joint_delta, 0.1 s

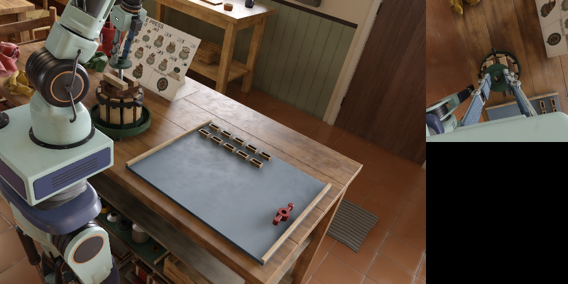R joints 11 28 48 109 -11 44 -51, 432 278 291, 0 26 -97, 100 1 0, 35. Torso joints 457. Base. Camera -375 -702 830, 69 45 -56, 63 -77 15

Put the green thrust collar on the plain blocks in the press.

R503504501496502504496465 B500500500
